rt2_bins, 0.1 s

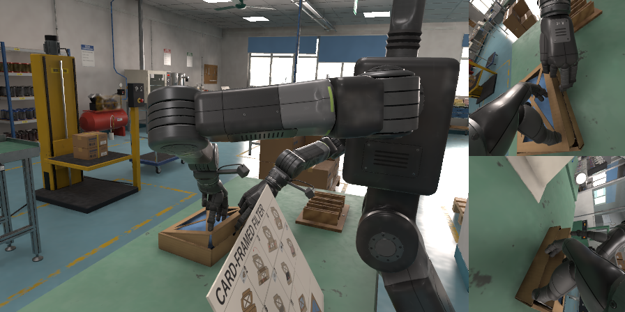R 347 -86 65, 48 -14 -87, 15 99 -7, 80, tips 15 -1 124, 24 94 125, 6 94 126, -10 40 66, -21 39 59. L 407 17 97, -1 13 -99, -16 98 13, 79, tips 15 0 125, 24 -95 125, 6 -93 125, -10 -40 66, -21 -39 59. Base. Camera 8 803 502, 40 -89 -23, -91 -41 4

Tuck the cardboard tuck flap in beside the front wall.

0 117 129 136 129 130 128 42 128 128 128 128 128 128 128 128 128 128 128 128 128 128 128 128 128 126 127 128 129 68 128 129 128 128 128 128 128 128 128 128 128 128 128 128 128 128 128 128
